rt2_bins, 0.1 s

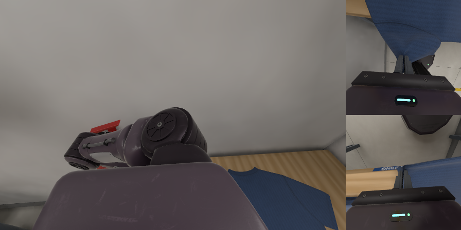R 281 -263 44, 18 0 -98, 0 100 0, 3. L 178 224 72, 18 0 -98, 2 -100 1, 4. Base. Head 86 45. Camera 55 75 783, 5 71 -71, 100 -7 0

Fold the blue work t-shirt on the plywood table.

0 128 131 128 128 128 128 255 129 131 128 128 128 128 248 128 126 128 128 128
